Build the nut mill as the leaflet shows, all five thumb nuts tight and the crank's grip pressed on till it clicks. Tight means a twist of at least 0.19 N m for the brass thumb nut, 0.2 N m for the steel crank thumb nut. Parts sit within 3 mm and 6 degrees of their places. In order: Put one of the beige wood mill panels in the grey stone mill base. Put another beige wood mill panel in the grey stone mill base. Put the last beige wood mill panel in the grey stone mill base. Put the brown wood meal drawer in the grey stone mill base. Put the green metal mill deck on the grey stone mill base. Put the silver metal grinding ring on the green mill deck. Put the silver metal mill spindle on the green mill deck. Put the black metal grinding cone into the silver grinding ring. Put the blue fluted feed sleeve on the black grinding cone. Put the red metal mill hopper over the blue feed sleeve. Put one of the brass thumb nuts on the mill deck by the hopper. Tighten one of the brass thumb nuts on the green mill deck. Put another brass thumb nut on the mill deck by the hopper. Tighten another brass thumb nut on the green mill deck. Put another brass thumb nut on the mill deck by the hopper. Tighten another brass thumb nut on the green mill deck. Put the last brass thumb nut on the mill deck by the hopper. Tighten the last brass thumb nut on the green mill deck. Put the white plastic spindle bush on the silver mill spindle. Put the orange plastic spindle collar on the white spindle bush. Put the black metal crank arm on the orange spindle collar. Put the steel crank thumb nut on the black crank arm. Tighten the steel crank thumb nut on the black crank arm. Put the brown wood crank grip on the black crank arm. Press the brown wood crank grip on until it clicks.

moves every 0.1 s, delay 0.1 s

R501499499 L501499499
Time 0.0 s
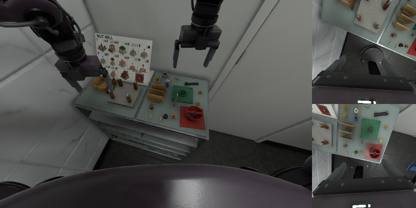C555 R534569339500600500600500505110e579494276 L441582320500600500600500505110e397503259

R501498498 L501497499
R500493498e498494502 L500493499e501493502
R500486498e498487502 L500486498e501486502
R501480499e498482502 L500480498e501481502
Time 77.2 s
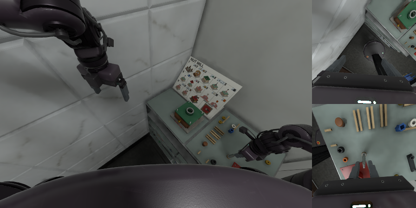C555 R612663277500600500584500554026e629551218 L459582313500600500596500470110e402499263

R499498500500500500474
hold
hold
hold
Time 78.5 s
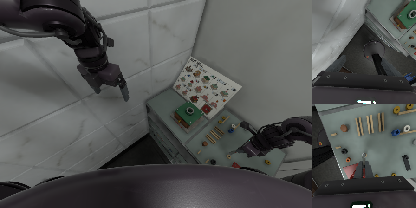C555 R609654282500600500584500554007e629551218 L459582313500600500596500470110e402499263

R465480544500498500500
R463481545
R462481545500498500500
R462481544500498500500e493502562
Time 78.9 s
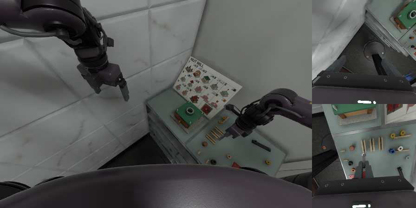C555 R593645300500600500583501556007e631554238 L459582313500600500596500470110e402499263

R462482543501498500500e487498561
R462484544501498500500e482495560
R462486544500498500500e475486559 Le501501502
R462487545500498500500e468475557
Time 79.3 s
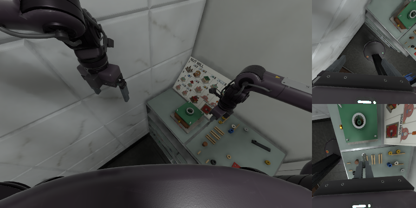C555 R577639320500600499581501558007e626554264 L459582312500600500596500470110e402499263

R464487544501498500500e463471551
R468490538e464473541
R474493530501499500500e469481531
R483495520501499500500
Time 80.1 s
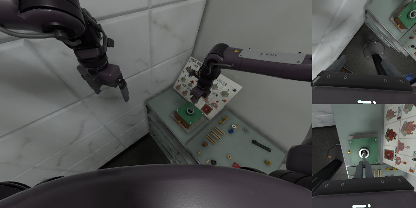C555 R559634343500600500580500561007e605540291 L459582312500600500596500470110e403499262

R499499499
hold
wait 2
R500500499
R499502499
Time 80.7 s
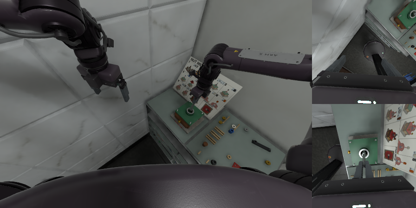C555 R559634343500600500579500561007e605540291 L459582312500600500596500470110e403499262

R499504499
R499505499
R500505499
R500504498
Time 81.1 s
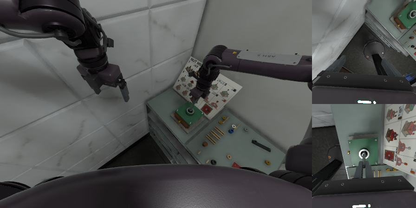C555 R558636344500600500579500561007e605541292 L459582312500600500596500470110e403499262

R500504498
R499505498
R499505499
R500504499
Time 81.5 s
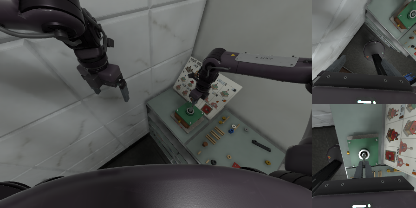C555 R558638343500600500579500561007e605542292 L459582312500600500596500470110e403499262

hold
R500501498
hold
R500499499
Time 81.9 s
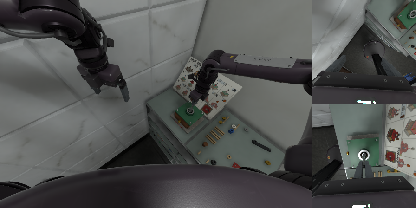C555 R559640343500600500579500561007e605543292 L459582312500600500596500470110e403499262

hold
R499499500
hold
R498499499
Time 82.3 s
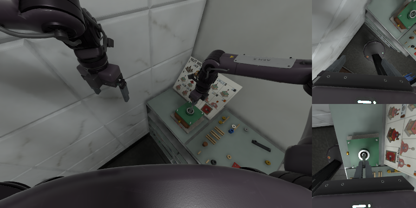C555 R559640344500600500579500561007e604543292 L459582312500600500596500470110e403499262

hold
R499500498
hold
hold
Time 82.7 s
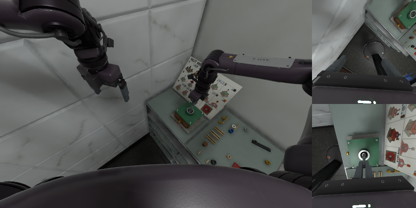C555 R558640344500600500579500561007e604543292 L459582312500600500596500470110e403499262

R500499498
R500499499
R500500499
R499501499
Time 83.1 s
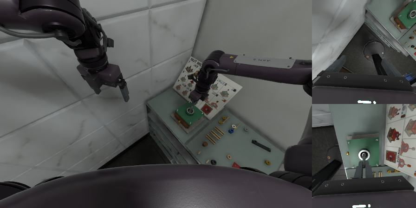C555 R558640343500600500579500561007e605543292 L459582312500600500596500470110e403499262

R499503499
R500504499500500500510
R500502499500500500509
hold
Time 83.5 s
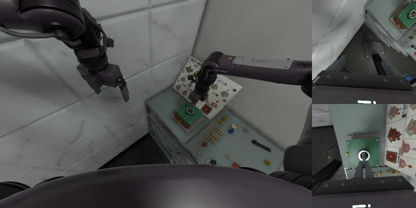C555 R558642343500600500579500561007e604544293 L459582312500600500596500470110e403499262

hold
hold
hold
hold
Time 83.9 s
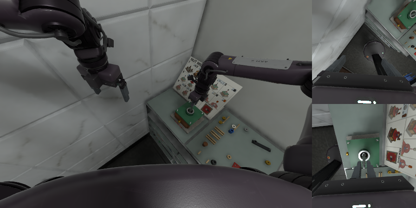C555 R558642344500600500579500561016e604544293 L459582312500600500596500470110e403499262

hold
hold
hold
R499488499
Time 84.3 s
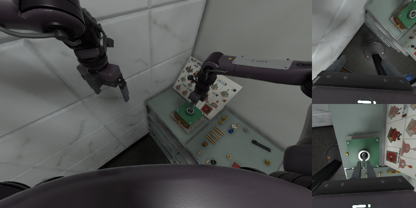C555 R558642344500600500579500561016e604544293 L459582312500600500596500470110e403499262

R500476498500499500500
R502471491500498500500
R506474482500497500528e509484488
R511491470500494500500e516491482
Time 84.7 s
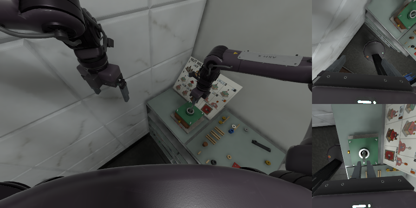C555 R559634342500600500579500562016e606541290 L459582312500600500596500470110e403499262

R514511459500492500500e521504478
R517524452500491500500e524513474
R518528451500490500500e523514472
R519530450499490500500
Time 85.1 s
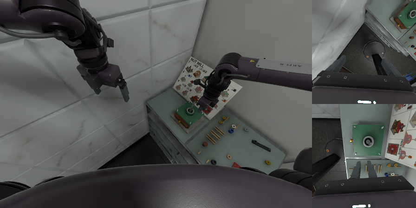C555 R565636327500600500571500570026e616541280 L459582312500600500596500470110e403499263

R518529450500490500500
R516531450500490500500e520525464
R516532451500491500500e518524461
R517532452500491500500e513520458
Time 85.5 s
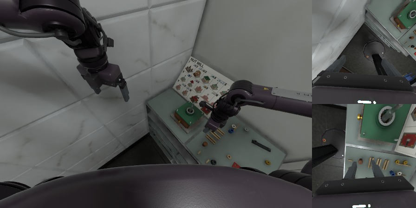C555 R573650305500600500560500580044e626550264 L459582312500600500596500470110e402499263

R517533453500491500500
R517533453500491500500
R516531455500491500500
R514527461500492499500e503498476
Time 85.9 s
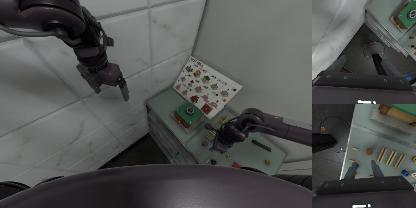C555 R580665285499600500548500588044e631556245 L459582312500600500596500470110e402499263

R511522468501494499500e502495485
R507515478500496500500e501496491
R504508486500497500500e501498495
R502503493e500499499
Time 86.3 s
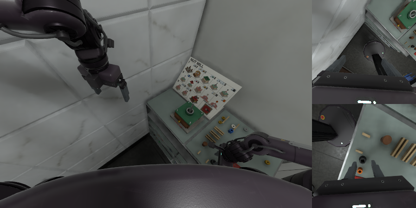C555 R586676271500600500540500592044e631556237 L459583313500600500596500470110e402500264

R500501496e500499501
hold
hold
hold
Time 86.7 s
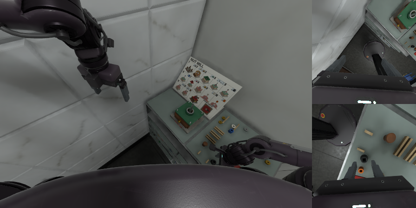C555 R586677269500600500538500592044e631555236 L459583313500600500596500470110e402499263

R499509500
R498517500
R499517499
R499513499
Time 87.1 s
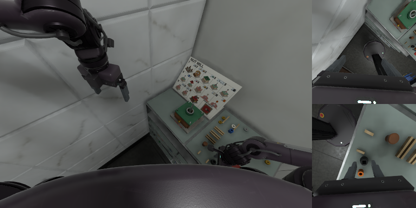C555 R586681270500600500538500592044e631557240 L459583313500600500596500470110e403499263

R499506499
R499501499
hold
R499499499500500500460
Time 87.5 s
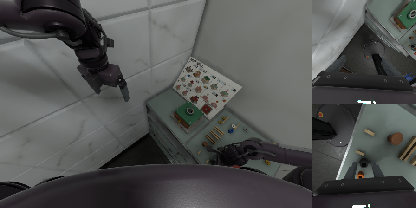C555 R586684270500600500538500592044e631558243 L459583312500600500596500470110e402499263

R499499499500500500460
R499499500500500500460
R499499499500500500460
R499499499500500500473
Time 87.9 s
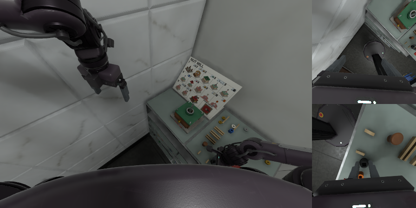C555 R586684270500600500538500592026e631558243 L459583313500600500596500470110e402499263

hold
hold
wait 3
R499488500
R498476503
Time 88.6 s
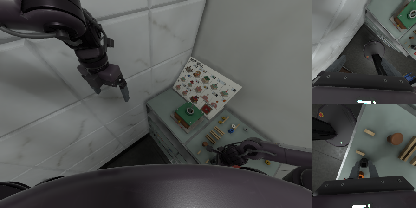C555 R586684269500600499538500592025e631558243 L459583313500600500596500470110e402499263

R494468514500503500500
R489465526500505500500
R485464537500507500500
R483465544500508500500
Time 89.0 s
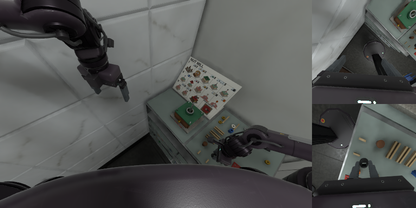C555 R583670278500600500543500590025e631556240 L459582313500600500596500470110e402499264

R482466546500508499500
R482467545500508499500
R482467544500508500500
R482466544500509500500
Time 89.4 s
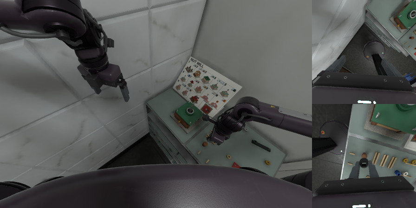C555 R575655298500600500554500584025e629557253 L459583312500600500596500470110e403499263

R482466545500509500500
R481468546500508500500e482489543
R480469546500508500500e477477543 Le500501501
R481470546500509500500e472467541
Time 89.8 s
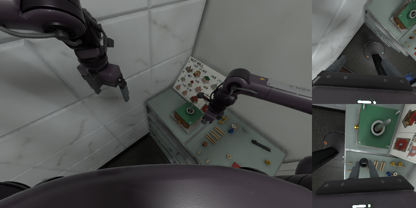C555 R568641318500600500565500576025e623554271 L459582312500600500596500470110e402499263

R482471545500509500500e472466535
R484474542501508500500e468467531
R486482535501506500500e471475525
R490491527501505499500e476488520
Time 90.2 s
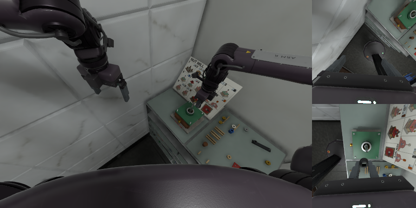C555 R561629338500600500574500568025e611540285 L459582312500600500596500470110e403499262

R494502514
R498509504
R501507499
R501503498
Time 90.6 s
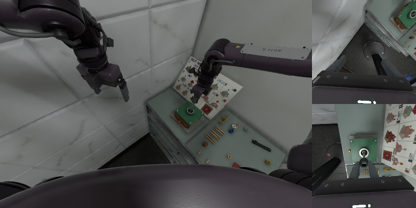C555 R558630344501600500576500565025e605537291 L459582312500600500596500470110e403499262

hold
hold
R499499499
hold
hold
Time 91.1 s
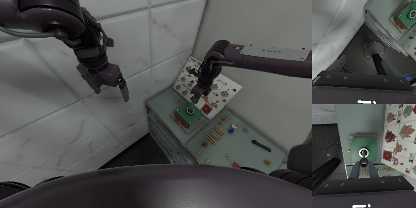C555 R559631344500600500576500565025e605538291 L459582312500600500596500470110e403499262

hold
R499510498
R499521498500499501500
R500531499
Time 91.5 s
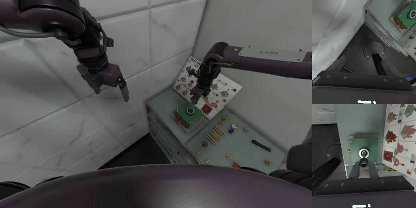C555 R558634343500600500576500565025e605539291 L459582312500600500596500470110e403499262

R500535500500500500500
R500529499
R499517499
R499509498e495501504
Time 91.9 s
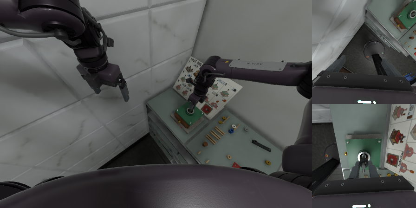C555 R558647344500600499576500566025e603545293 L459582312500600500596500470110e402499262

R500505498e495501504
hold
R500500499
hold
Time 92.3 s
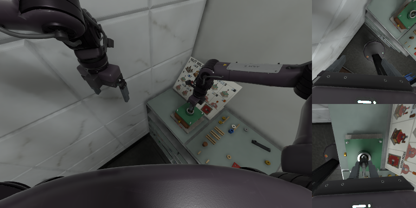C555 R558650344500600500575500566025e603546294 L459583312500600500596500470110e402499263

hold
R499508499
R499516498
R500516498
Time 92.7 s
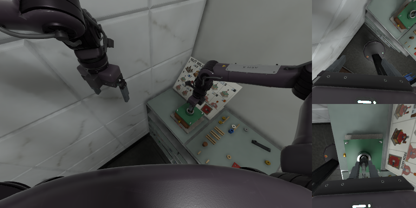C555 R558653344500600500576500565025e602547295 L459583312500600500596500470110e402499263

R500510499500500500510
R499505499
hold
hold
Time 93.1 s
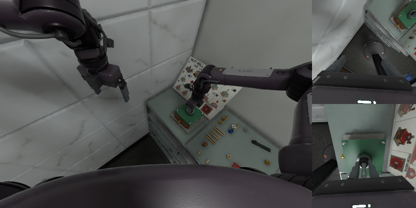C555 R558657343500600499576501565025e601550296 L459583312500600500596500470110e402499262

hold
hold
R500499499
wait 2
R500488499
R500475499
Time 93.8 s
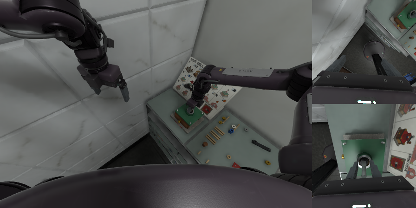C555 R558657344500600499576500565035e601550296 L459583312500600500596500470110e402499262

R500462499e504482495
R501455496500499500500e506478492
R507459492500496500500e509482489
R514473485500493500508e514490485
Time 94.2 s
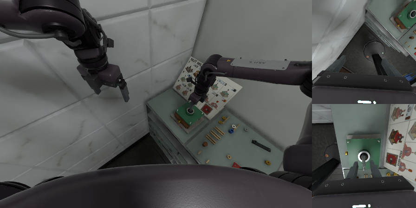C555 R559642343500600500575500566035e604543292 L459582312500600500596500470110e402499262

R525494477500488500500e520496479
R535511470500484500500e524505474
R540521468500482500500
R542526470500481500500
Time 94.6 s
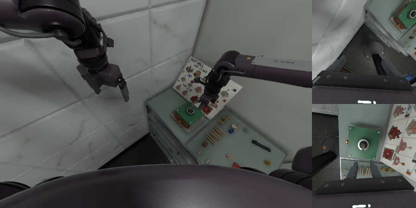C555 R569638334500600500563500578035e614541282 L459582312500600500596500470110e403499262

R543528473500480500500e522520468
R544528476500480499500e520524467
R546529480500480499500e515520471
R547529484500480500500e511515476
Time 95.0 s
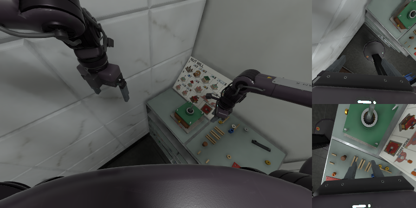C555 R588650323500600500537500593043e624549267 L459582312500600500596500470110e402499263

R547530487500481500500e507510483
R547530490500481499500e504510488 Le502500502
R546529494501481499500
R545528496501483500500
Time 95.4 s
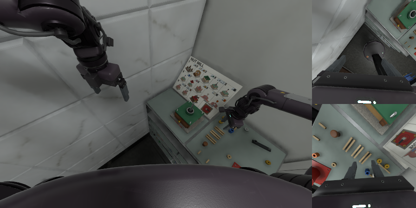C555 R609663318500600499508501600043e628554258 L459582312500600500596500470110e402499263

R538524499501485500500
R531519500500488499500
R521512500500492499500
R511507500501495500500
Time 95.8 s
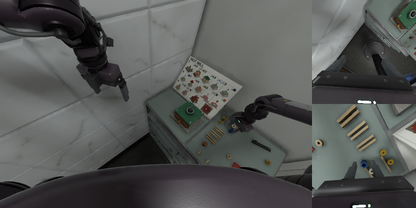C555 R627675317500600499486501599043e627557260 L459582312500600500596500470110e402499263

R505503498
R502500498
hold
hold
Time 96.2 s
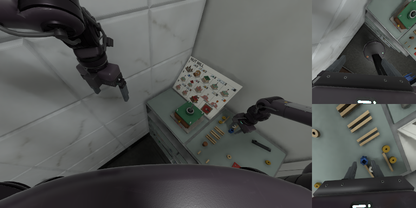C555 R630677317500600500481500598043e627558260 L459582312500600500596500470110e402499262

hold
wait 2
R498498500
hold
hold
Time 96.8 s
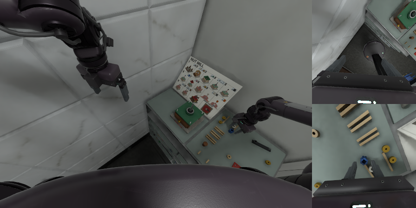C555 R630677317500600500481500598043e627558260 L459582312500600500596500470110e402499263

hold
R498508499
R498517499
R498517499
R499512499
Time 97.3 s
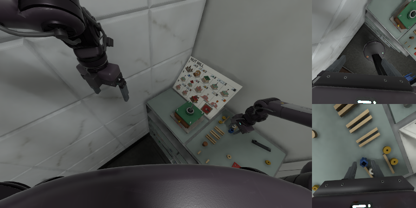C555 R630681318500600500481500598043e626559263 L459582312500600500596500470110e402499263

R499506499
hold
hold
R499498499500499500460
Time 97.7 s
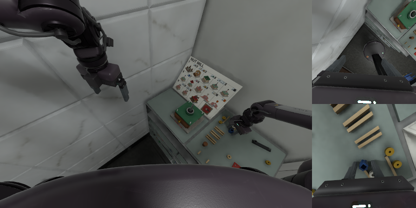C555 R630685317500600500481500598043e625561265 L459582312500600500596500470110e402499262

R499499499500499500460
R499499499500500500460
hold
hold
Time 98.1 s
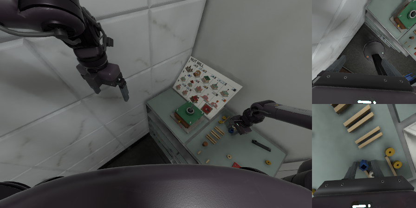C555 R630684317500600500481500598043e625561265 L459582312500600500596500470110e402499263

R500499499500500499464
hold
R499499499500500500500
hold
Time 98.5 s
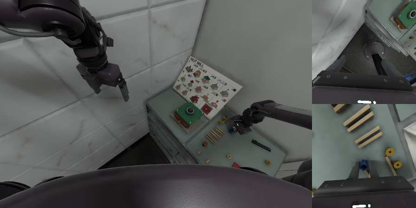C555 R630684318500600500481500598027e625561265 L459582312500600500596500470110e402499263

hold
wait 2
R499488499
R497475500
R488464503500502500500
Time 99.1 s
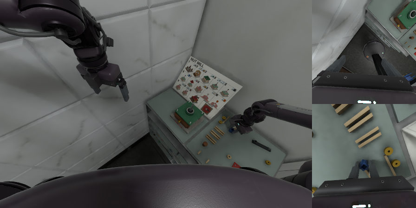C555 R630681317500600500481500598027e625560264 L459582312500600500596500470110e402499262

R478458506500503500500
R466459511500505500500
R458463514499506500500
R454466516499506500500
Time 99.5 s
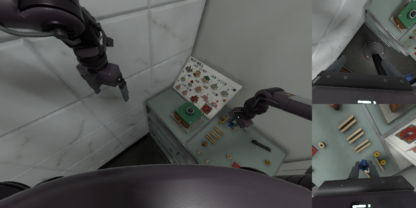C555 R618664322500600501487499599027e627556259 L459582312500600500596500470110e402499263

R453467516500506500500
R453467516500507500500
R453468516499507500500
R453469515499506500500
